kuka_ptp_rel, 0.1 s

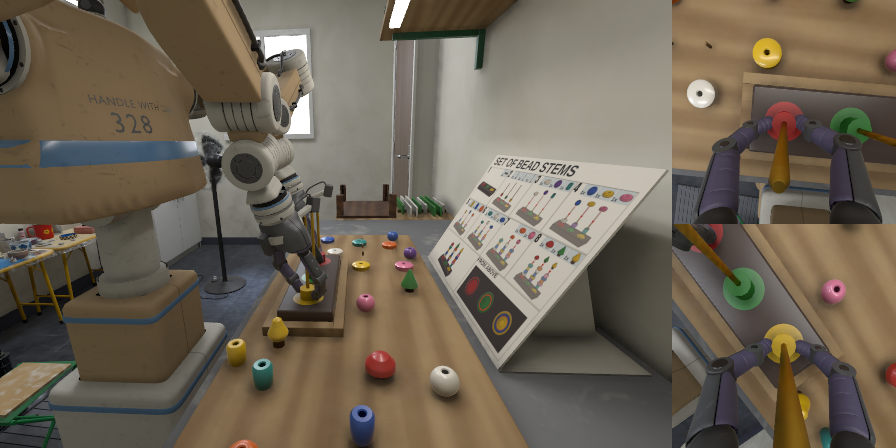R joints 103 17 -127 113 -38 -15 -143, 381 -97 62, 22 28 -93, 79 -61 0, 23, tips 0 -20 146, 0 19 146. L joints 101 -7 -121 104 -66 -17 -63, 382 76 62, 36 5 -93, 13 -99 0, 21, tips 0 19 146, 0 -19 146. Torso joints 511. Base. Camera 465 -577 300, -6 97 -25, 100 6 -2

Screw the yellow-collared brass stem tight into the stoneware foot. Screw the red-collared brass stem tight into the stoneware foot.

R: PTP_REL {A1 -0.30, A2 -1.39, A3 0.81, A4 0.47, A5 -2.60, A6 -1.94, A7 7.70}
R: GRIP(7.4)
R: SET_thumb({thumb_x 0.0, thumb_y 1.0, thumb_z -1.3})
L: PTP_REL {A1 0.33, A2 1.92, A3 -0.63, A4 1.58, A5 2.62, A6 -1.26, A7 -6.51}
L: GRIP(6.7)
